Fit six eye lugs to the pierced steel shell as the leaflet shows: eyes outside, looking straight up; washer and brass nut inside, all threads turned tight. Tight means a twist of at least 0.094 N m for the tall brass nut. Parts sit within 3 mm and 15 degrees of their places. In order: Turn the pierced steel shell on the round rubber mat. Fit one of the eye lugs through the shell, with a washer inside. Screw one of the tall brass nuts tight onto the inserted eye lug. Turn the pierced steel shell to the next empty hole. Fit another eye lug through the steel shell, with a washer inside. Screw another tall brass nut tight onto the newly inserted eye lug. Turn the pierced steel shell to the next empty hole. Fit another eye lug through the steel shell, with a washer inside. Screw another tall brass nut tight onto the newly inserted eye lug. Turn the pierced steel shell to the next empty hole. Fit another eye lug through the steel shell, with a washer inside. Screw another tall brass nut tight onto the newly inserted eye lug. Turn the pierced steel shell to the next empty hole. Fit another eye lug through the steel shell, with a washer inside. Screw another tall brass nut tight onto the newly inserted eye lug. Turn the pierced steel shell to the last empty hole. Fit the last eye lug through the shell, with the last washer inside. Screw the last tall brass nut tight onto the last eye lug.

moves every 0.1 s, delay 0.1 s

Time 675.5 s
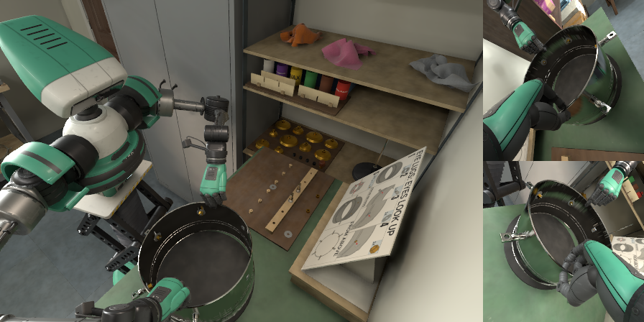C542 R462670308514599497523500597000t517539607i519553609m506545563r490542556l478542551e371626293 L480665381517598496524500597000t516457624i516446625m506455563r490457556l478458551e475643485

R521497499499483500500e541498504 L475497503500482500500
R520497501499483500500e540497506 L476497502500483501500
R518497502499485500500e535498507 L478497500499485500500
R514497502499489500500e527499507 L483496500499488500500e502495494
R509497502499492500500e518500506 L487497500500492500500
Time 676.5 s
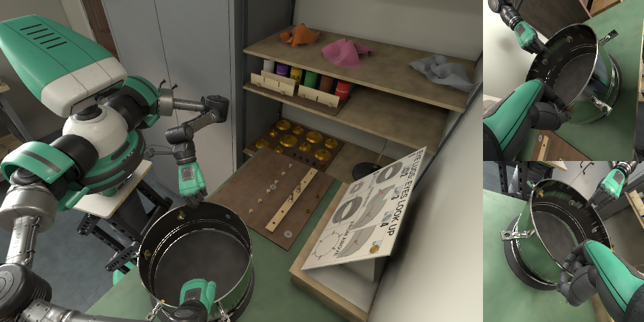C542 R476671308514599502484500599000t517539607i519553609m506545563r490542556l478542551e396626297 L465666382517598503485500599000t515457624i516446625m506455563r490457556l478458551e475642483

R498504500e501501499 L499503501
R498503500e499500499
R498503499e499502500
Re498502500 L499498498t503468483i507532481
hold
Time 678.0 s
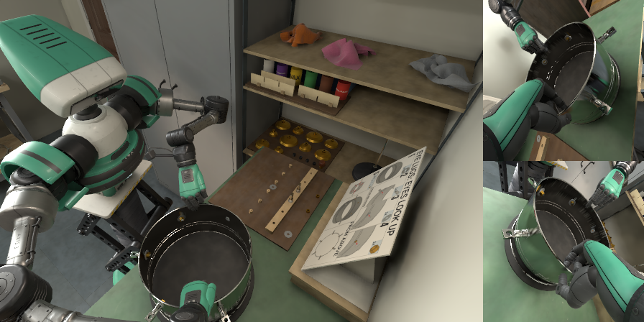C542 R476674308514599502484500599002t517534606i519558608m506544564r490542557l478541552e396628297 L464668382518598502485500599000t515463624i516441625m507456563r490458556l478458551e475643484

Rt500490501r500499505l500500504 Lt500506500i500495500l500501504
Rt500495500m500500505l500500502 Li500499500m500499504r500500504l500500503
Rt500499500m500501505r500501503l500500502 Lm500500502r500500502l500500502
Rm500501506r500500502 Lm500500502r500500502
R500502500m499501506r500500502
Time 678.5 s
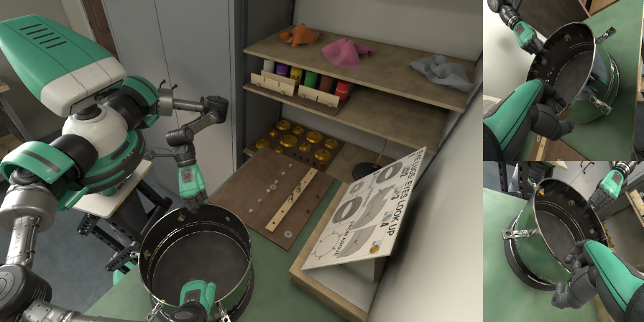C542 R476673308514599502484500599023t516520607i517574607m507543570r490541564l478540558e396627297 L464668383518598503485500599017t515475624i515430625m507456572r490459564l478460558e475643484

R500500500m499501507r500500502l501500501 L500497500m500500502r500500502l501500501
R500497500m499502508 L500494500
R500492501l500499501 L501490500
R500486501m500502505l500499501 L501485500l500501501
R500480505500503500500m500500499 L502480504500499500500
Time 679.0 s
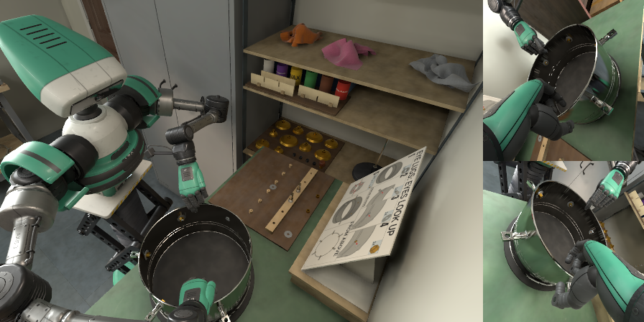C542 R476671308514599502484500599024t516520607i517574607m506544579r490541566l479539559e396627297 L465665383517598503485500599017t515475624i515430625m507457574r490459566l479460559e475642483

R498477512501506500500m500499496e493489497 L502477510500497501500
R496476523501510501500e486491496 L504476519500495503500
R495478533501515501500e481493494 L507477529500493504500
R494481543501520501500m501500499 L510478538500490506500
R493486552502524501500 L512483547500488507500e488494542
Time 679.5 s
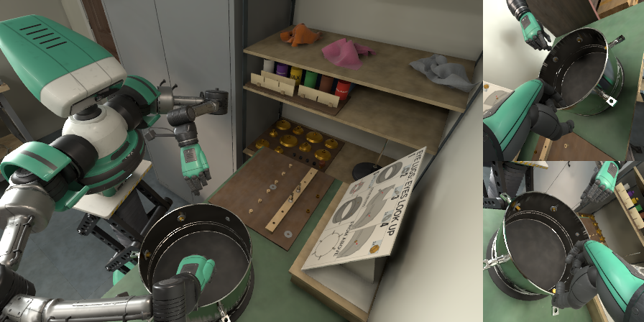C542 R474660318513599501502499600024t516520607i517574607m506544575r490541566l479539560e391623296 L467654392513599503477500597017t515475624i515430625m507457574r490459566l478461560e475637488

R497486557503526501500m500500499 L513481552500486508500
R501490557503527501500 L513483555500485508500
R509494556503528502500 L514485555500485509500
R518495554503528501500 L515484555500485509500
R527498551503528501500 L515484555500486509500
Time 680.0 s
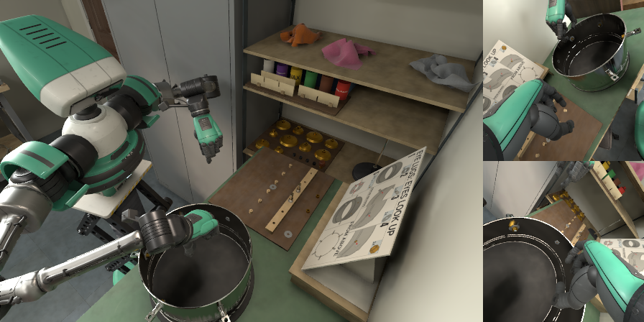C542 R474654347509600499548497588024t516520607i517574607m506544574r490541566l479539560e384621294 L472645419498600503453497588017t515475624i515430625m507457574r490459566l478461560e465634512

R535500549503528501500 L515484555500486508500
R539502548503528501500 L515484555500485509500
R540502548502528501500e548482523 L515483556500485509500
R540502548502528501500e551481530 L514483556500485509500
R541502547502528501500e551480537 L514484556500486508500
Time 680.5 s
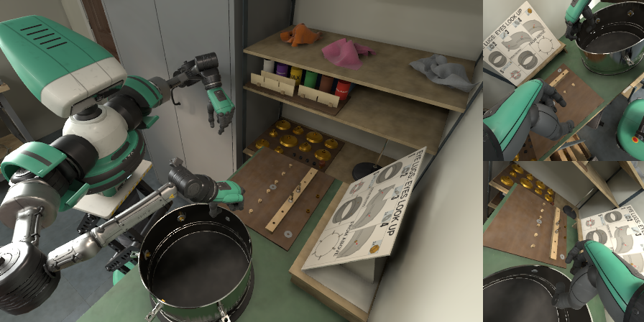C542 R492655372504600500584497554024t516520607i517574607m506544574r490541566l479539560e403615302 L479636447483599499433489574017t515475624i515430625m507457574r490459566l478461560e445627533

R541501547502528501500 L514484555500486508500
R541503547501528501500 L513485553500486508500
R541502547501528500500 L512485548500487508500
R540503546502527500500 L510488540500489506500
R536503542502525501500e533497562 L508491531501492505500
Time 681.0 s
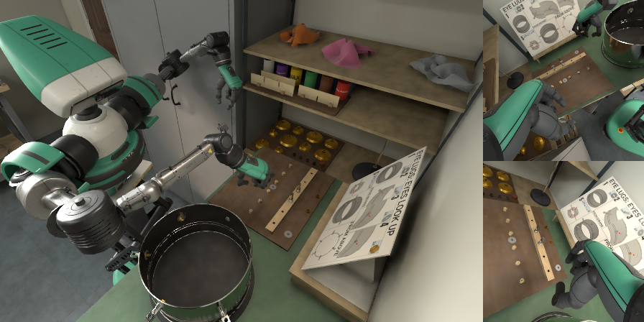C542 R512656396500600502600499508024t516520607i517574607m506544574r490541566l479539560e429608325 L485628474470595491419480556017t515475624i515430625m507457574r490459566l478461560e427620541

R530502536501522501500e525499559 L505493521501495503500
R523501527500517500500e517501549 L503496512501497502500
R516502518500512500500e509501535
R510500510500507499500e505500522 L500499500
R504499504500503499500
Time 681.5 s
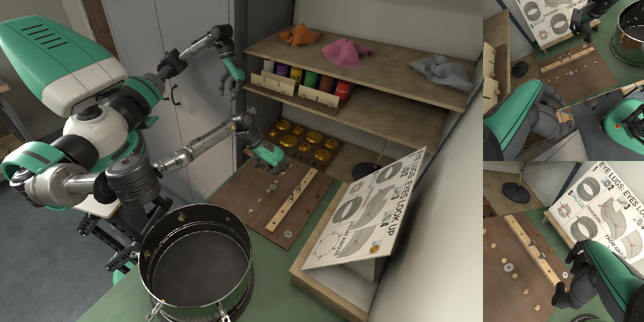C542 R525657411499600504597502477024t516520607i517574607m506544574r490541566l479539560e440607352 L487626482467594490417476550017t515475624i515430625m507457574r490459566l478461560e425619542

hold
hold
hold
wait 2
L500501500
hold
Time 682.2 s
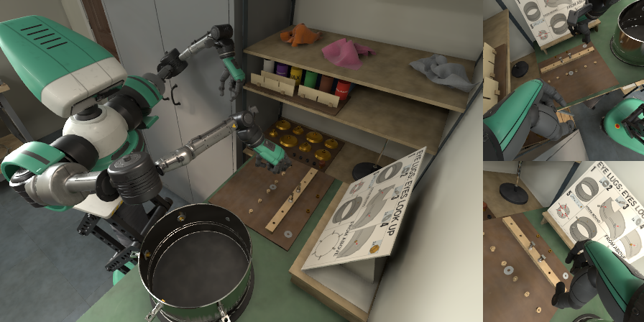C542 R525657412500600504597501476024t516520607i517574607m506544574r490541566l479539560e441607354 L487626482467594490417476550017t515475624i515430625m507457574r490459566l478461560e426619542

hold
hold
B499501505
B494503519
B489504535
B487505542
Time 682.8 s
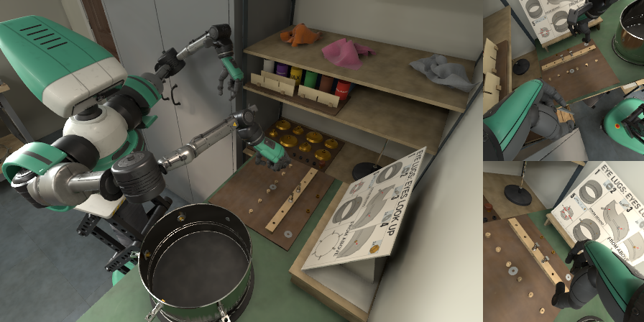C542 R525658417499600504598502480024t516520607i517574607m506544574r490541566l479539560e442607356 L484626486467594489415475547017t515475624i515430625m507457574r490459566l478461560e422619543

B489505537
B494503522
hold
hold
hold
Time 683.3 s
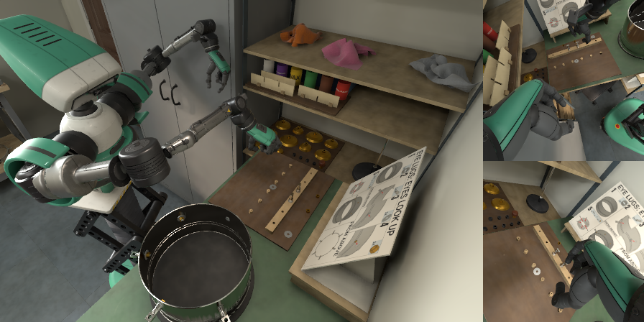C542 R520657433500600503599501488024t516520607i517574607m506544574r490541566l479539560e444607365 L474626498469594486411476539017t515475624i515430625m507457574r490459566l478461560e406619550

hold
R497498503
hold
L500500500
hold
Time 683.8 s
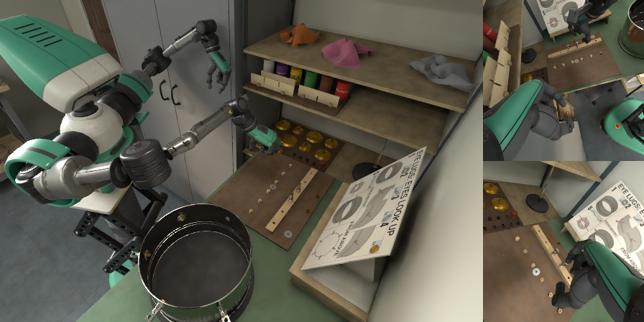C542 R521657433499600504599501488024t516520607i517574607m506544574r490541566l479539560e444607365 L474626498469594486411476539017t515475624i515430625m507457574r490459566l478461560e406619550

hold
hold
R501504501
R504510501e503512502
R509519501e506523504
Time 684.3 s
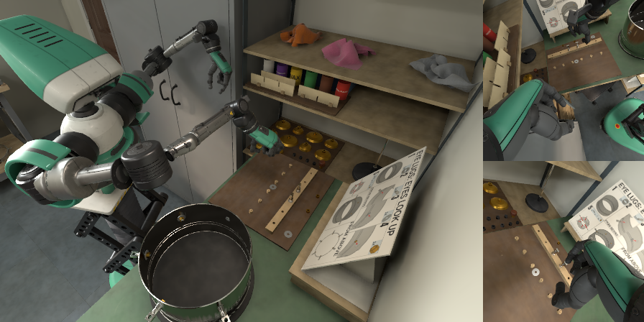C542 R522659433499600504599501488024t516520607i517574607m506544574r490541566l479539560e444608365 L475626498469594486411476539017t515475624i515430625m507457574r490459566l478461560e406619550

R513527501500499500500e506530507
R516535501e506533512
R517542501e503535513
R516544502500499500500
R513545502
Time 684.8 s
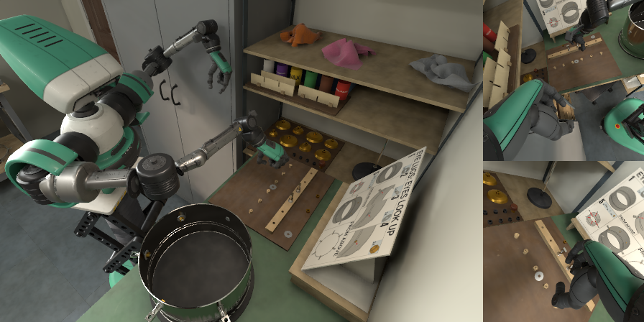C542 R529675433499600504599502489024t516520607i517574607m506544574r490541566l479539560e447623370 L475626497469594486411476539017t515475624i515430625m507457574r490459566l478461560e406619550

R509541501
R505537500
R502531500500500499500e497521506
R501525499
R500517500
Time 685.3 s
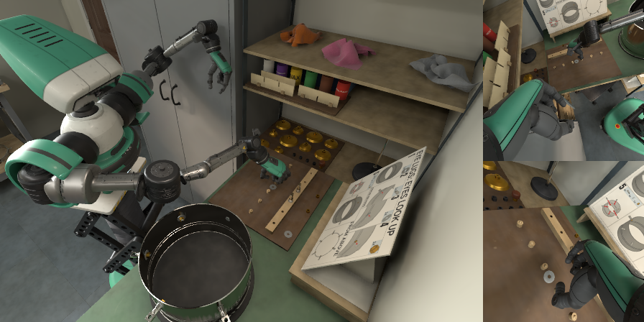C542 R533694434498600504599502490024t516520607i517574607m506544574r490541566l479539560e446635376 L475626498469594486411476539017t515475624i515430625m507457574r490459566l478461560e406619550

R500511500
R500505500
R500502500
hold
hold
R500503500
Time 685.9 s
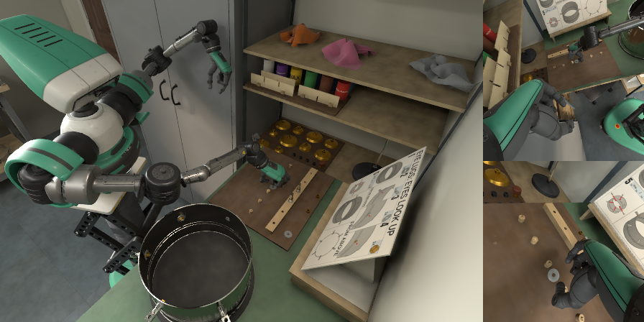C542 R533699434499600504599501490024t516520607i517574607m506544574r490541566l479539560e445638378 L475626498469594486411476539017t515475624i515430625m507457574r490459566l478461560e406618550

R500508501
R501514501
R501516502
R500515501
R500511500
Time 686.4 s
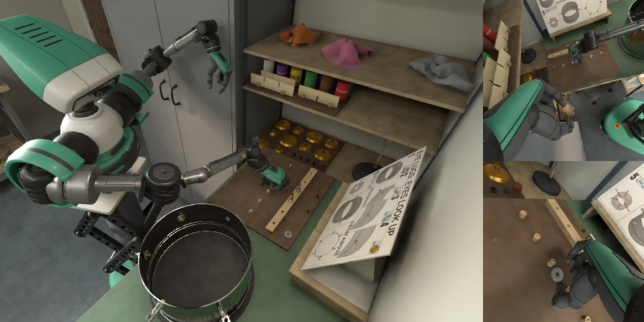C542 R533704435499600504599502490024t516520607i517574607m506544574r490541566l479539560e444641380 L475626498469594486411476539017t515475624i515430625m507457574r490459566l478461560e406618550

R500508500
R500505500
hold
hold
hold
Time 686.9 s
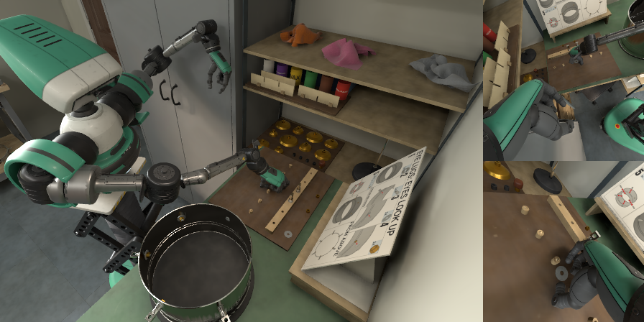C542 R533707435499600504599501490024t516520606i517574607m506544574r490541566l479539560e444642382 L474626498469594486411476539017t515475624i515430625m507457574r490459566l478461560e406618550

Rt501505500i500496501
hold
R499503500i500496501
Ri500496501
Rt500502500i500496501
Ri500496501
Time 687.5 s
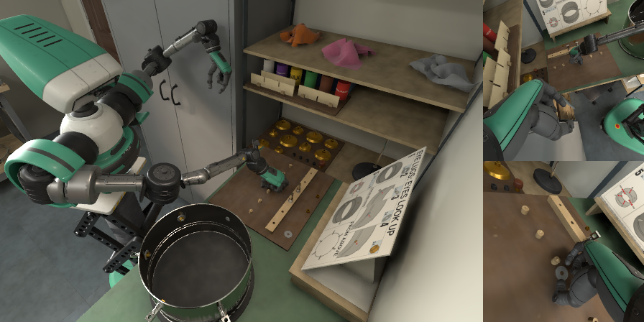C542 R533707435499600504599501490017t517525606i517569607m506544574r490541566l479539560e444642381 L474626498469594486411476539017t515475624i515430625m507457574r490459566l478461560e406618550

Rt500503500i500496501
Ri500496501
Rt500503500i500496501
R499503500t501503500i501496501
Rt500500499i500499500
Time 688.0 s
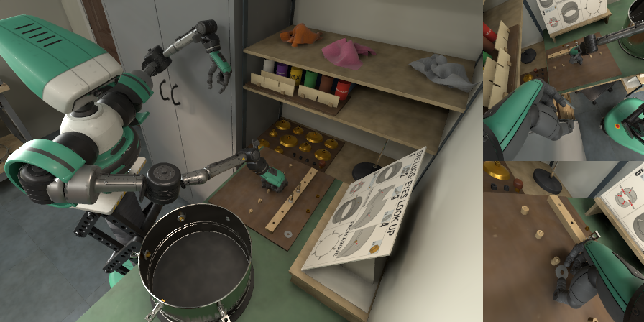C542 R533707435500600504599501490012t517527606i518565607m506543574r490541566l479539560e444642381 L474626498469594486411476539017t515475624i515430625m507457574r490459566l478461560e406618550

Rt500503499i500497499m500500498r500500498l500501498
Rt500505498i500495498m500500497r500500497l501500497
Rm500500497l501501497
Rm500500497r500500497l501501497
Rm500500497r500500497
Rm500500497l500500498
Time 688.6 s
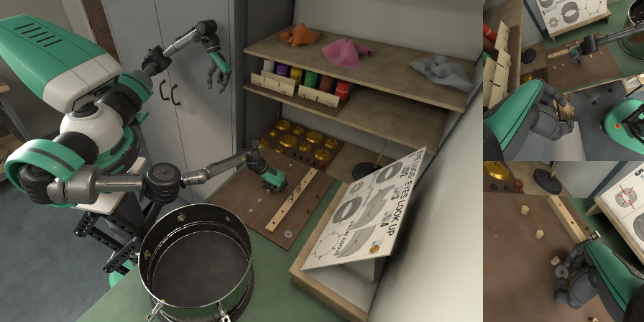C542 R533707435500600504599501490012t517528606i518565607m506544570r490541562l479540556e444642381 L474626498469594486411476539017t515475624i515430625m507457574r490459566l478461560e406618550

Rm500500497r500500497l500500498
hold
Rm500500497r500501497l500501498
R499502500
Rm501500497r500501498l500501498
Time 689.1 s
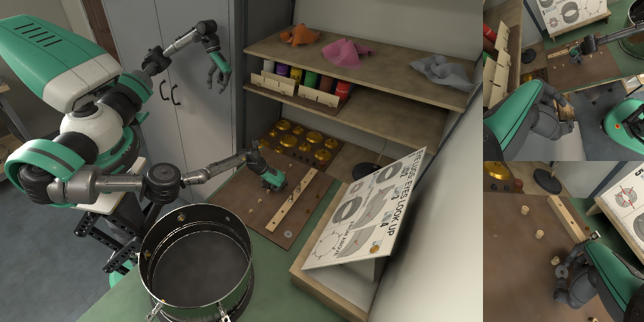C542 R533707435500600504599501490012t517528606i517565607m506544565r490541558l479541553e444642381 L474626498469594486411476539017t515475624i515430625m507457574r490459566l478461560e406618550

R499501500
R499500500i501494498m500501499r499501499
R500498500
R500496500
R500494500
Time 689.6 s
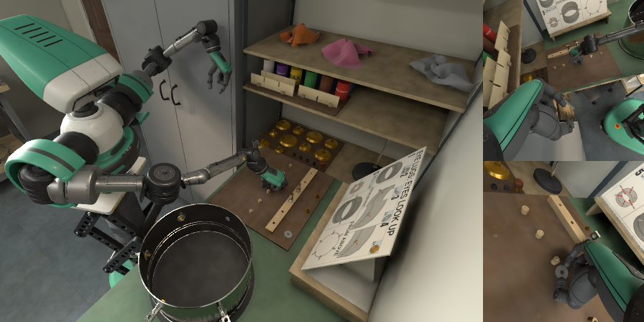C542 R533707435499600504599501490012t517528606i517565607m506544563r490542557l478541551e444642381 L475626498469594486411476539017t515475624i515430625m507457574r490459566l478461560e406618550

R499490500t500503499i501496499r500501499
R500486500t500501499i501497499m500500501r500500501l500500501
R500480500m500500502r500500502l501499502
R500473500i500497499m500500503r500499503
R499467500l501499502e504481491
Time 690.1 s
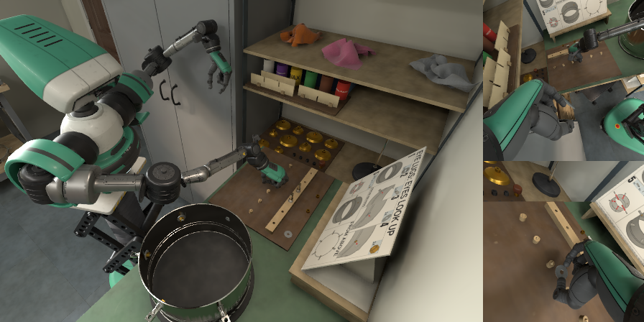C542 R533699435499600504599501490012t517528606i518565608m506544565r490542558l478541553e445640379 L475626498469594486411476539017t515475624i515430625m507457574r490459566l478461560e406618550

R497463500
R495459499
R491455500t500502499m500499501
R487454499i501496498
R483454499t500503499i501495498m500500499r500501499l500501499
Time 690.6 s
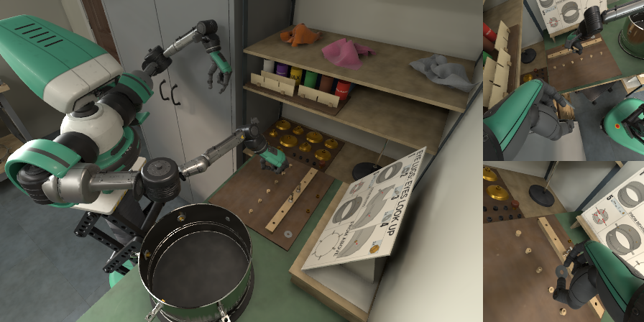C542 R530679435499600504599501490012t517528606i517565608m506544567r490541560l479540554e447630373 L475626498469594486411476539017t515475624i515430625m507457574r490459566l478461560e406619550

R483457499m500501498r500501498l500501498e500478486
R484462499t500504498i501494498m500500497e499480488
R487472499m500501497r500501498l500501498e499485492
R490480500i501494497r500501498
R495488500i501495497
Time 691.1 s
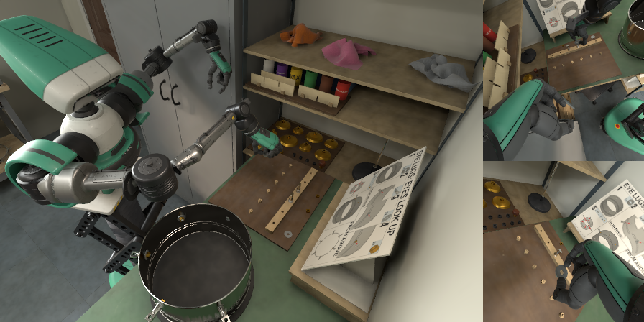C542 R522660434499600503599501490012t518528607i518565608m506545563r490543557l478542552e447620366 L475626498469594486411476539017t515475624i515430625m507457574r490459566l478461560e406619549

R498495500t499502499i500497498
Rt499501499m500499502r500499502l501499502
Rm500499503
Rm500499504r500499503l501499502
Rl500499502 B501499495
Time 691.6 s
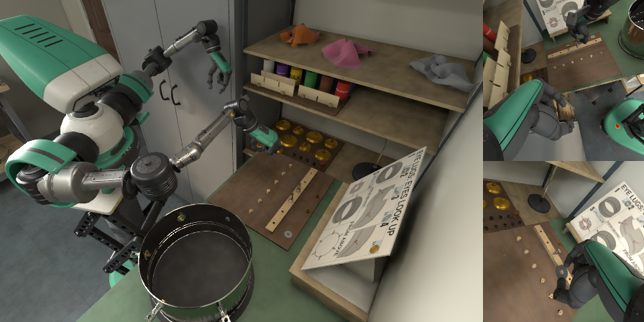C542 R522658434499600503599501490012t517528607i517565608m506544565r490542558l479541553e446619366 L475626498469594486411476539017t515475624i515430625m507457574r490459566l478461560e406619550

B503497481
B506494463
B509493452
B509493453
B507494465
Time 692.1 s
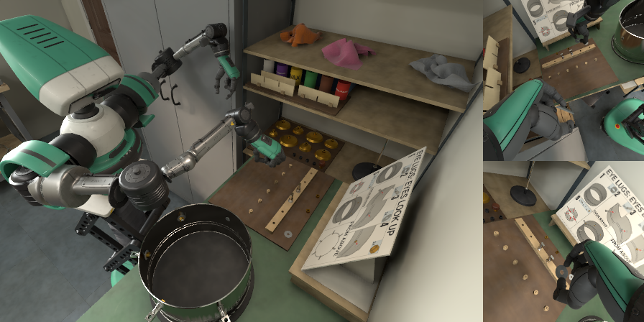C542 R524658416499600503598501479012t517528607i517565608m506544567r490542560l478540554e443619358 L484626484467594489416476549017t515475624i515430625m507457574r490459566l478461560e419619544

B503497483
R496497504
hold
hold
hold
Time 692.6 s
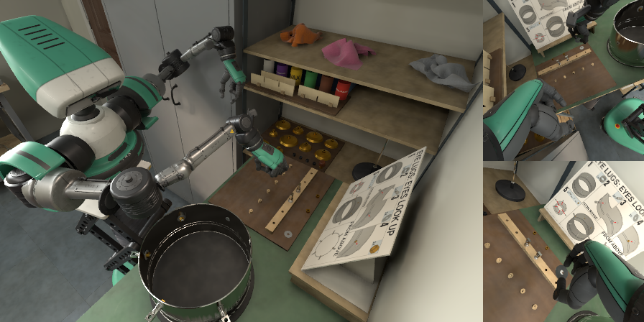C542 R524658409500600503597501475012t517528607i517565608m506544567r490542560l478540554e440619352 L487626479467594491418476552017t515475624i515430625m507457574r490459566l478461560e428619540

hold
hold
hold
hold
R497499498502501501500 L503502497500500499500
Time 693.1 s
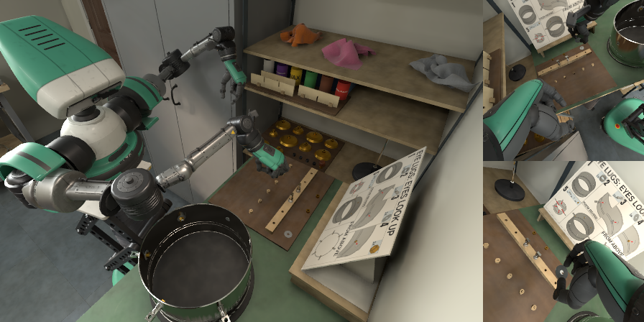C542 R524658408499600504597502475012t517528607i517565608m506544567r490542560l478540554e440619352 L488626478467594491418476552017t515475624i515430625m507457574r490459566l478461560e428619540

R494500493505503502500 L509506490
R491500486510505504500 L516511481501501498500
R487500482513507506500 L522514474501501496500
R482499477517509508500i501497499 L528519467501502495500
R478500474521511509500t500502499i501496499 L533522463501502494500
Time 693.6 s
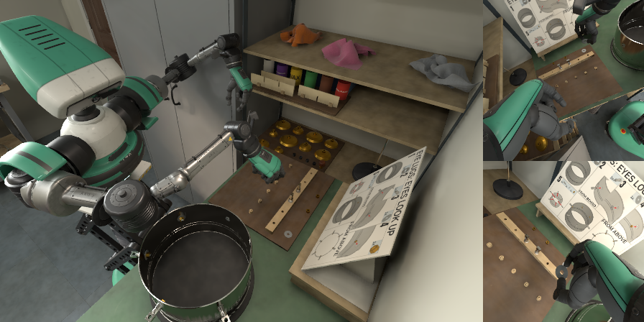C542 R520658403494598519594512468012t517528607i517565608m506544567r490542560l478540554e438621344 L495631470470595492418479553017t515475624i515430625m507457574r490459566l478461560e436622537

R476500471523512510500t500503498m500500499r500500499l501501499 L535524460501502493500
R475501470524513511500i501495498m500500498r500500498l500501498e478516459 L536525458501502492500
R474501470524513511500t500504498i501494497m500500497e475516461 L537525457501502493500
R473501471524513511500r500501498l500501498e471521463 L537525457501501493500
R473500471523513511500m500501498r500501498e470520467 L537524458501501492500
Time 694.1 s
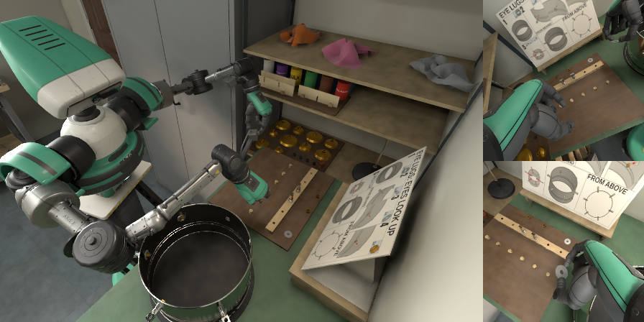C542 R507657390487580558581543459012t517528606i518565608m506544565r490542558l478541553e428629323 L515644449480598495418486556017t515475624i515430625m507457574r490459566l478461560e455633523

R473502471522514511500 L536526459501502492500
R473501472521516511500m500501499l500500499 L537525459501502492500
R472501472520517512500 L537526459501502493500
R472501472519518512500 L536526460501502493500
R472502473519518512500 L533526462501501493500e514506466
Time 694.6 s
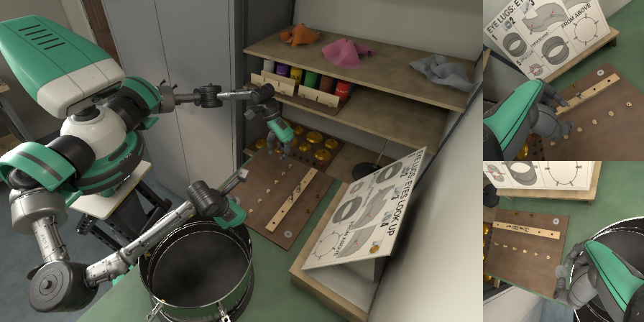C542 R493657376495551586558572461012t517528607i518565608m506545563r490543556l478542551e410639307 L535657428491600498419494558017t515475624i515430625m507457574r490459566l478461560e468640505

R474505476518518512500 L528527468501501493500
R477508479518519513500 L523530475501501494500
R481515484518519513500 L516533484
R485521489518519512500 L510533491500500497500
R490528495517519512500 L504530497
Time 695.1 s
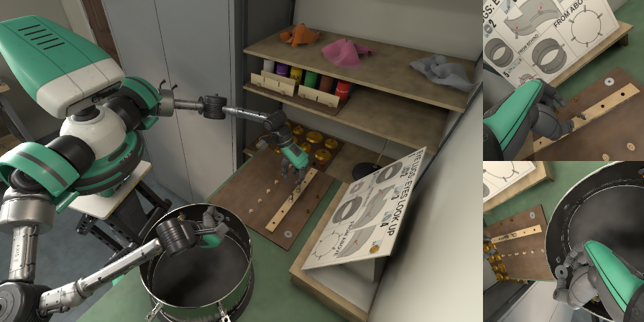C542 R482660366519522596527592473012t517528607i518565608m506545563r490543556l478542551e389644298 L547673415499600500420499560017t515475624i515430625m507457574r490459566l478461560e473644490

R494531499517518512500t499502499i500496498l501500501 L501525500
R497532504515516510500t499501499i500497498m500499502r500500502l501499502 L500519501
R498529507513514509500m500499503r500499503 L500513500
R498523511510511507500m500499503l500499502 L500506500
R498517513507508505500m500500502e497502500
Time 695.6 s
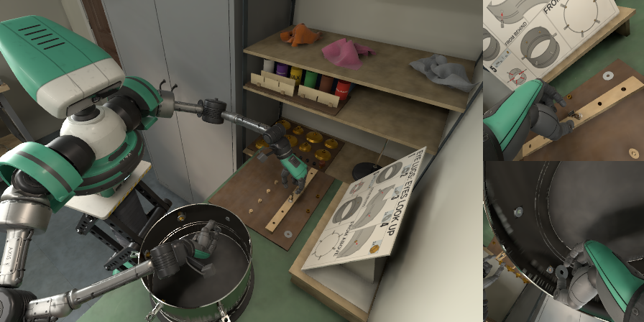C542 R481675367544503590504600495012t517528607i517565607m506544565r490542559l479541553e378649297 L548683414500600500420500560017t515475624i515430625m507457574r490459566l478461560e472649490

R498511514504504502500e501502501
R499506512501502501500
R499503510
R499501507
hold
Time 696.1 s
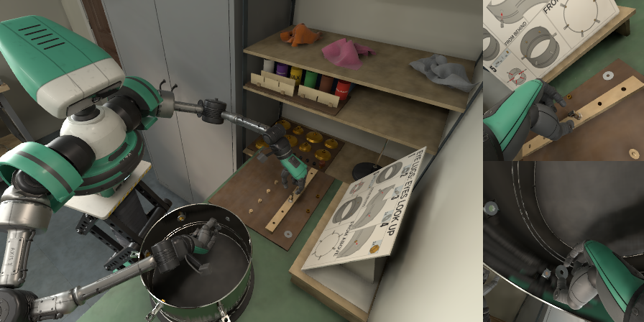C542 R481679372549500587500600500012t517528607i517565607m506544567r490542559l478540554e378650298 L548683414500600500420500560017t515475624i515430625m507457574r490459566l478461560e472649490

hold
hold
Re501496499
Re502488496
Re504482495
R500499500e505481495
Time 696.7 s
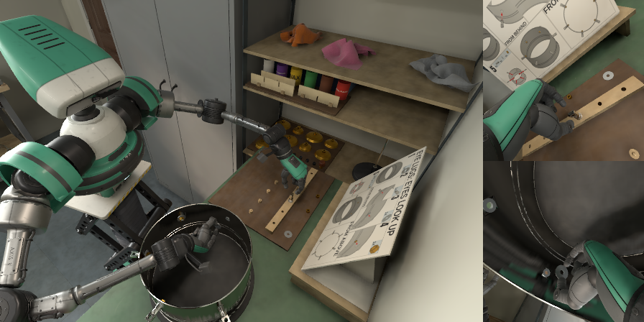C542 R481679373549500587500600500012t517528607i517565607m506544567r490542559l478540554e379648297 L548683414500600500420500560017t515475624i515430625m507457574r490459566l478461560e472649490

Re505481496
Re505482497
Re505483498
R500500500e505483498
Re504484498
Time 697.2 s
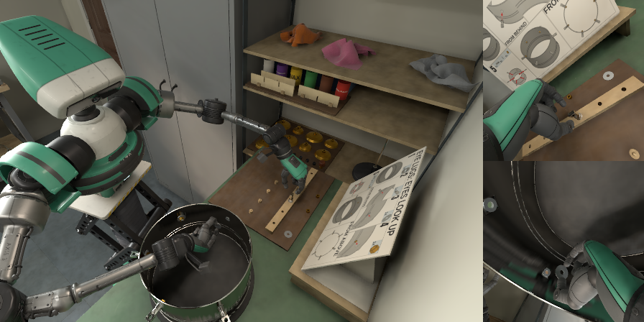C542 R481679373549500587500600499012t517528607i517565607m506544567r490542559l478540554e381639295 L548683414500600500420500560017t515475624i515430625m507457574r490459566l478461560e472649490

hold
Re503494500
hold
hold
hold
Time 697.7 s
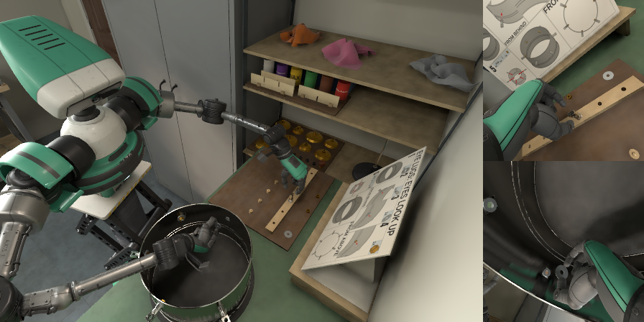C542 R481679373549501587500600499012t517528607i517565607m506544567r490542559l478540554e383634295 L548683414500600500420500560017t515475624i515430625m507457574r490459566l478461560e472649490

L501504499t500499500
L502508498t501491498i501509498m500500499r500500499l501499499
L501513498499500501500t500498500i500502500m499500500r500501500l501500500
L501514498t500494499i500505499r500500499
L500512499t501486496i502514496m500500498r500500497l500500498
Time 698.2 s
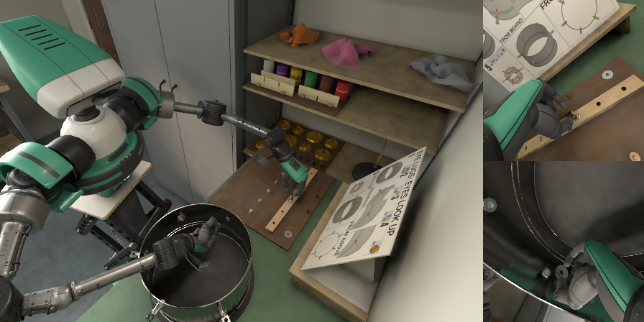C542 R481679373549501587500600499012t517528607i517565607m506544567r490542559l478540554e383634295 L548687413499600500420500560010t516471624i516435625m506457573r490460566l479461559e472650489

L500508500t500499500i500502500m500500501r500500499l500499500
Lt501494498i501507498m500500499r500500499l500499499
Lt499510503i498490503m500500502r500500502l500500501
Lt499508502i498493502
Lt499508502
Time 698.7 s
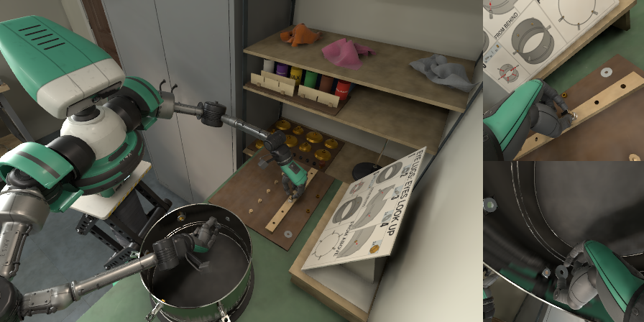C542 R481679373549501587500600499012t517528607i517565607m506544567r490542559l478540554e383634295 L549690413500600499420500560005t516468623i516438625m506457574r490460565l479461559e471652488

Lt500497500i500502500
Lt500494500i501506500
Lt500494500
L500500500t500495500i501506500
Lt500496500i500506500
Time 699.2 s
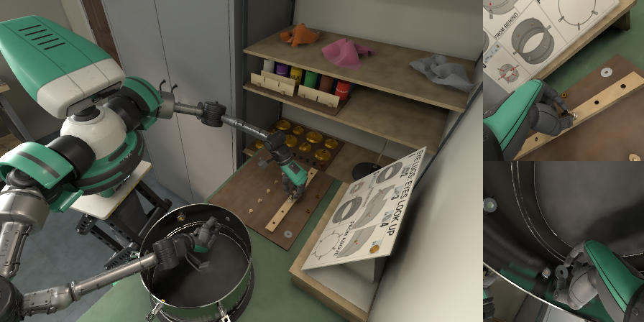C542 R481679373549501587500600499012t517528607i517565607m506544567r490542559l478540554e383634295 L549690413500600499420500560003t515466624i516440626m506457575r490460566l478461559e471652489

Lt500496500i500505500
Lt500496500i501506500
Lt500497499i501504499
Lt501492497i502510496m500500498r500500498l500500499
Lt501487495i502514493m500500497r500500497l501500497
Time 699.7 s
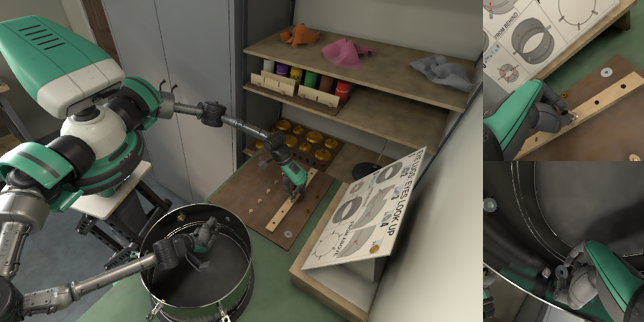C542 R481679373549501587500600499012t517528607i517565607m506544567r490542559l478540554e383634295 L549690413500600499420500560000t515464625i516445626m506457574r490460566l478461559e471652488

Lt502483494m500500497
Li502510495m500500497r500500497l501499497
Lt503483495i502512496m500500497r500500497
Lt503485495m500500497l500500498
Lt503487496i503515495m500500497r500500497l500500498
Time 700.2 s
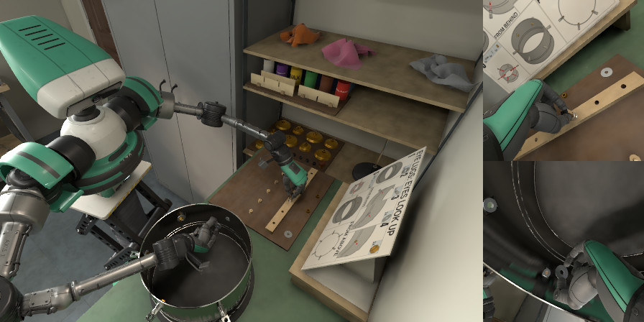C542 R481679373549501587500600499012t517528607i517565607m506544567r490542559l478540554e383634295 L549690413500600499420500560000t515461624i516446626m506457569r490460561l479460555e471652488

hold
L500497500t503486495i502515494m500500497r500499497l500499498
L500495500
L499491500500500501500m500500497r500499498l500499498
L498488501500499503500
